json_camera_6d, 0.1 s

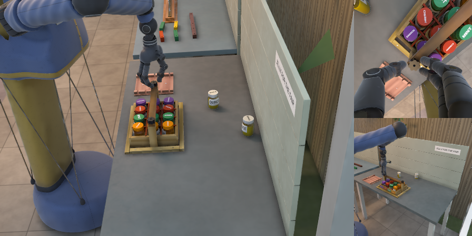R -102 -169 2032, 7 82 57, -77 41 -50, 33, tips 0 -28 177, 15 27 178, -15 27 178. Base. Camera 1185, -6 -82 -58
{"arm": {"position": [-0.102, -0.169, 2.032], "rotation": [0.640, 0.405, -0.653, -0.765, 0.408, -0.498], "gripper": 0.033, "thumb": [0.000, -0.028, 0.177], "index": [0.015, 0.027, 0.178], "middle": [-0.015, 0.027, 0.178]}, "base": [0.000, 0.000, 0.000]}

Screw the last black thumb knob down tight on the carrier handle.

{"arm": {"position": [-0.104, -0.169, 2.032], "rotation": [0.893, 0.214, -0.396, -0.446, 0.541, -0.713], "gripper": 0.033, "thumb": [0.000, -0.028, 0.177], "index": [0.015, 0.027, 0.178], "middle": [-0.015, 0.027, 0.178]}, "base": [0.000, 0.000, 0.000]}
